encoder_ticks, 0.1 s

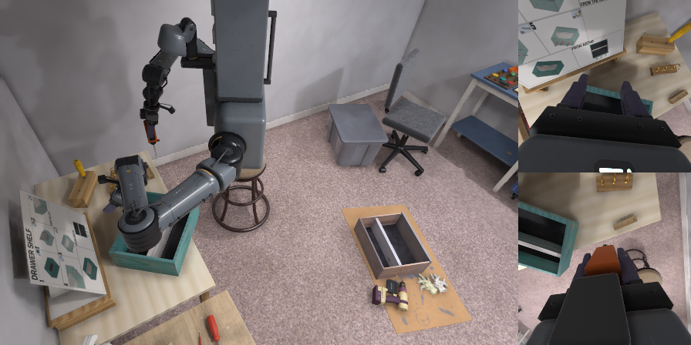R joints 113 48 -108 130 -73 -1 151, 423 -184 1237, 24 9 -97, 35 -94 0, 46. L joints 95 56 -102 131 -66 -40 -26, 490 214 1207, 64 -5 -77, -8 -100 1, 60. Torso joints 786. Base. Camera -13 1000 2222, -5 -69 -72, -100 2 5
3337,2595,819,3531,1222,2032,3768,46,3127,2688,891,3543,1299,1597,1750,60,786,0,0,2048

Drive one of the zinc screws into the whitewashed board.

3300,2600,801,3485,1245,2000,3714,36,3113,2671,894,3542,1270,1619,1873,60,786,0,0,2048
